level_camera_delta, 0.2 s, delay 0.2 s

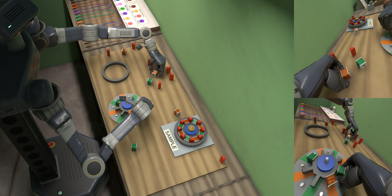R -40 1170 836, -27 95 15, 44 -2 90, 10, tips 13 30 124, 15 65 125, 7 45 63, -10 42 56, -22 42 51. L 54 1180 1105, -14 96 -23, -85 0 52, 20, tips 15 -22 124, 15 -72 125, 7 -44 74, -10 -40 66, -22 -39 59. Base. Camera 2011, 0 79 62, 100 0 0

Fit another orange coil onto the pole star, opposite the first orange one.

R496500503500500500490t505519494i503480493m500500500r500500500l500500500 L500500501500500500499t500500500i500500500m500501499r500500500l500500500 B500500500
